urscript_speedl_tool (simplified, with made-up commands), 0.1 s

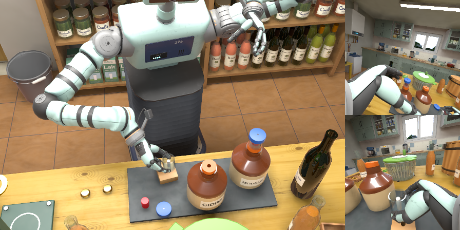R -21 993 620, 78 63 -1, -1 0 -100, 21, tips 13 15 104, 13 62 105, 5 36 57. L 208 740 878, -59 49 -64, -67 15 73, 81, tips 13 10 103, 18 -89 104, 3 -89 105. Base. Camera 1085, 0 77 63, 100 1 0

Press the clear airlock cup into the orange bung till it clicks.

right: speedl(in_tool([0.211, 0.094, -0.044, -0.06, 0.04, 0.06]), a=5)
right: rq_move(234)
right: set_thumb([0.000, 0.000, 0.000])
right: set_index([0.000, 0.000, 0.000])
right: set_middle([0.000, 0.000, -0.009])
left: speedl(in_tool([0.000, 0.000, 0.000, 0.00, 0.00, 0.00]), a=5)
left: rq_move(0)
left: set_thumb([0.000, 0.000, 0.000])
left: set_index([0.000, 0.000, 0.000])
left: set_middle([0.000, 0.000, 0.000])
set_base([0.000, 0.000, 0.00])
